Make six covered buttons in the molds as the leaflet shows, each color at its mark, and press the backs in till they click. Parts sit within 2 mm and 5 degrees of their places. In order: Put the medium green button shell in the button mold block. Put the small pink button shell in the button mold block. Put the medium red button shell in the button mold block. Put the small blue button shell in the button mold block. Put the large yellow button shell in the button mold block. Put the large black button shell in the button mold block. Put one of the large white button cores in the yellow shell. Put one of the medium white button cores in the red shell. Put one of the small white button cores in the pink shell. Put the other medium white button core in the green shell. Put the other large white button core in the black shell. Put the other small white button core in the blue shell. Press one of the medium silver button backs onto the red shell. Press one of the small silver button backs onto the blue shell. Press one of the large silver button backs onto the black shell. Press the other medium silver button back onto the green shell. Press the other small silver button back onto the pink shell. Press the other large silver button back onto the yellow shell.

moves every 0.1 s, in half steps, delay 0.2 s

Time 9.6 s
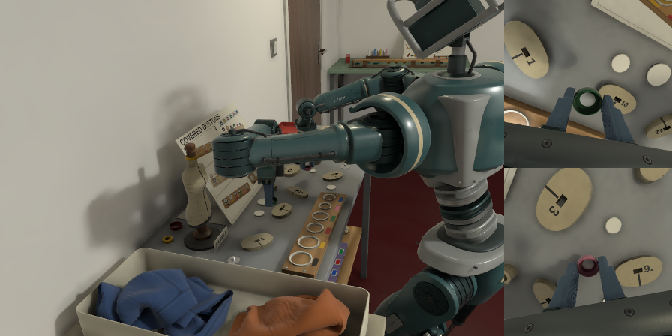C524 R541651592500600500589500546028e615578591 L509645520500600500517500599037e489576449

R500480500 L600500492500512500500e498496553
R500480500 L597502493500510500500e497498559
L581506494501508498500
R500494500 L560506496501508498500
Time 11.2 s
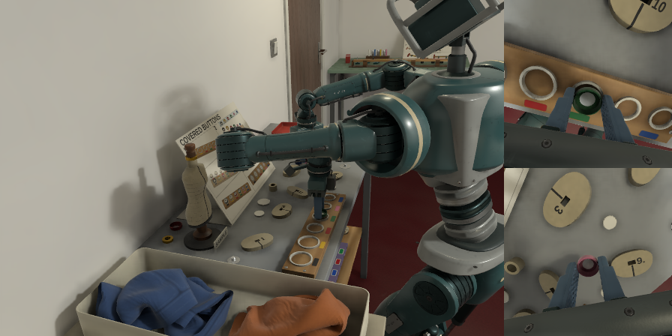C524 R541645592500600500589500546028e616574592 L542655518500600500529500596037e489582468

L499502502500500500500
hold
L500498500500498500500
R501500489 L500480500500488496500
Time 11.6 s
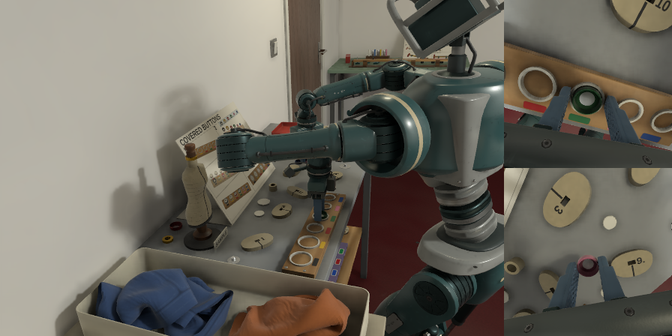C524 R541645592500600500589500546028e616574592 L542657518500600499529500596047e489582468

R502500479 L493456496498476490500
R503500472 L465446480497462483500
R504500470 L436448466497450479505
R504500460 L415468455501444476500
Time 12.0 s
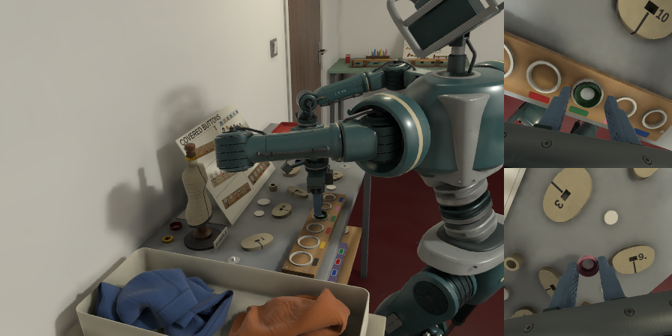C524 R542645590500600500589500546028e616574592 L541652518504600499521500598047e489580466

R504498451 L406486451503444477500
R505500445 L403498447503444477500
R505500445 L402500446505446476500
R505500445 L402500446509446478500
